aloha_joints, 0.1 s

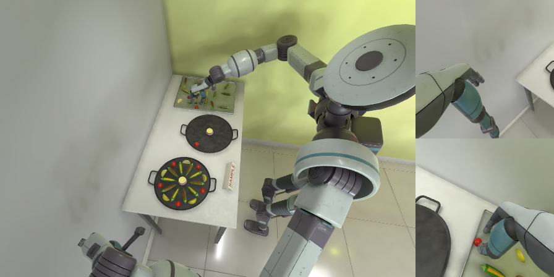R joints 93 61 -96 98 62 -37 41, 751 -303 919, -1 13 -99, 98 20 2, 17, tips 21 32 153, 23 84 155, 9 54 92. L joints 35 65 11 95 65 -84 0, 638 658 1151, 0 0 -100, -100 0 0, 119, tips 21 13 152, 30 -130 154, 6 -130 154. Torso joints 524. Base. Camera 333 611 1925, 19 -54 -82, -93 -37 3
[0.612, 1.130, 0.191, 1.661, 1.137, -1.462, 0.000, 1.00, 0.021, 0.013, 0.152, 0.030, -0.130, 0.154, 0.006, -0.130, 0.154, 1.617, 1.061, -1.679, 1.710, 1.082, -0.653, 0.712, 0.14, 0.021, 0.032, 0.153, 0.023, 0.084, 0.155, 0.009, 0.054, 0.092, 0.524, 0.000, 0.000, 0.000]

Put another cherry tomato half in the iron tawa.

[0.610, 1.130, 0.193, 1.663, 1.137, -1.463, 0.001, 1.00, 0.021, 0.013, 0.152, 0.030, -0.130, 0.154, 0.006, -0.130, 0.154, 1.596, 1.042, -1.677, 1.691, 1.059, -0.639, 0.727, 0.15, 0.021, 0.032, 0.153, 0.022, 0.084, 0.155, 0.009, 0.054, 0.092, 0.524, 0.000, 0.000, 0.000]
